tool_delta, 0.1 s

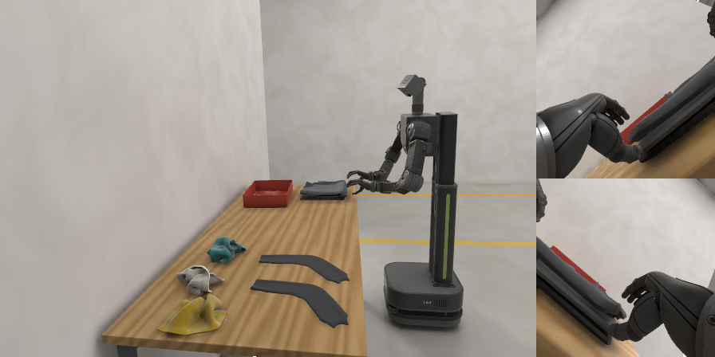R 510 613 2497, -82 56 8, -56 -83 5, 44, tips 12 11 104, 18 68 105, 3 68 105, -10 68 102, -23 70 92. L 465 612 2276, -80 56 23, 54 83 -15, 45, tips 13 -10 104, 18 -68 105, 3 -68 105, -10 -68 102, -23 -70 92. Base. Camera 676, -1 22 98, 100 6 0

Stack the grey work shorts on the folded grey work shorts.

R499506497503500500502t500499500i500502500m500501500r500501500l500500500 L498493497497501501501t500500500i500499500m500499500r500498500l500499500 B500500500
